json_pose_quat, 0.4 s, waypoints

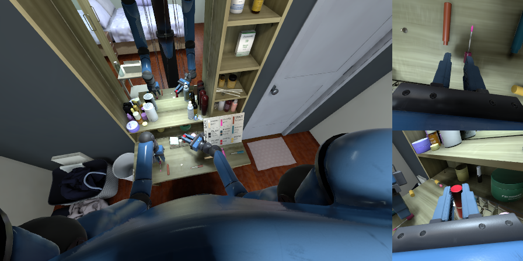R 533 -19 129, 67 72 -18, 72 -69 -7, 19. L 438 159 54, -20 -12 -97, 7 99 -14, 25. Base. Camera 99 -13 893, 52 -10 -85, -19 -98 0
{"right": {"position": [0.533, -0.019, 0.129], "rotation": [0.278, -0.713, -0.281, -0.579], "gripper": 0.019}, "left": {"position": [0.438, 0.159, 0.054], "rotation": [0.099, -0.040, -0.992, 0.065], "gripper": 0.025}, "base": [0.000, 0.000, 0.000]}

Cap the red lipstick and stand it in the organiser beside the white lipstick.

{"right": {"position": [0.538, -0.016, 0.108], "rotation": [0.254, -0.707, -0.302, -0.587], "gripper": 0.000}, "left": {"position": [0.438, 0.175, 0.045], "rotation": [0.131, -0.001, -0.991, 0.001]}}
